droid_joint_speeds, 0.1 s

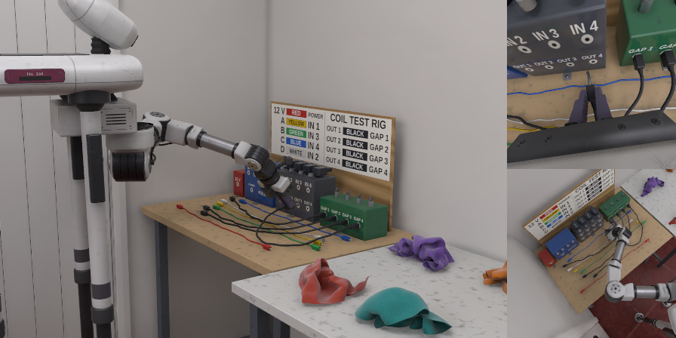R joints -70 99 101 117 126 63 -78, 800 144 74, 60 21 -77, 31 -95 -1, 15. Torso joints 619. Base. Camera -157 -1826 617, 38 90 -19, 92 -39 0

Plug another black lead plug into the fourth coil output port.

[0.01, -0.04, 0.16, -0.15, 0.03, -0.39, 0.33, 1.00, 0.015, 0.000, 0.000, 0.00]
